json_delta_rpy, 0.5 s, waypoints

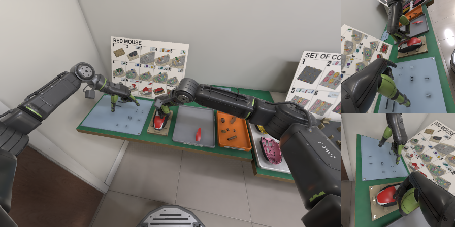R 511 45 52, -7 11 -99, 78 63 1, 0, tips 20 43 81, 20 34 118, 6 44 74, -10 40 66, -22 39 60. L 559 214 60, 0 0 -100, -32 95 0, 72, tips 15 12 123, 15 -105 123, 6 -44 74, -10 -40 66, -21 -39 59. Base. Head 0 48. Camera 101 1 522, 67 0 -74, 0 -100 0

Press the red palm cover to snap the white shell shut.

{"right": {"position": {"x": -3.1, "y": -2.3, "z": -11.8}, "rotation": {"roll": -0.5, "pitch": 0.4, "yaw": 0.0}, "thumb": {"thumb_x": 1.1, "thumb_y": 1.4, "thumb_z": -0.4}, "index": {"index_x": -1.9, "index_y": 6.9, "index_z": 2.8}, "middle": {"middle_x": 0.0, "middle_y": 0.0, "middle_z": -0.1}, "ring": {"ring_x": 0.0, "ring_y": 0.0, "ring_z": -0.1}, "little": {"little_x": 0.0, "little_y": 0.0, "little_z": -0.1}}, "left": {"position": {"x": 0.2, "y": -0.3, "z": -0.2}, "grip": 0.74, "thumb": {"thumb_x": 0.1, "thumb_y": -0.3, "thumb_z": 0.1}, "index": {"index_x": 0.1, "index_y": -0.3, "index_z": 0.0}, "middle": {"middle_x": -0.3, "middle_y": -0.3, "middle_z": -0.3}, "ring": {"ring_x": -0.1, "ring_y": -0.7, "ring_z": -0.3}, "little": {"little_x": 0.3, "little_y": 0.0, "little_z": 0.0}}, "head": {"pan": -0.2, "tilt": -0.1}}
